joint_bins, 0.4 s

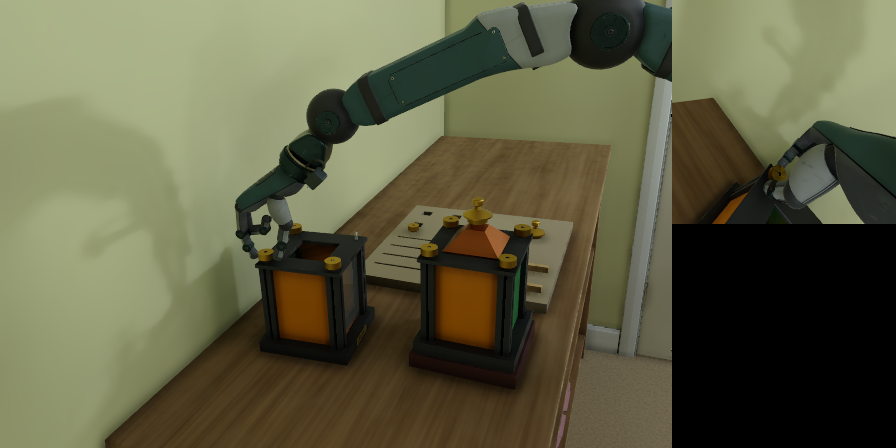R joints 34 63 50 29 0, 713 -422 954, 1 -1 -100, 83 -56 2, 13, tips 18 27 124, 15 66 126, 6 44 69. Torso joints 662. Base. Camera 910 432 1353, -32 -87 -38, -93 37 -6

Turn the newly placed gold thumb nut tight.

128 128 128 128 128 15 114 134 128 142 122 128 128 128 128 128 128 128 128
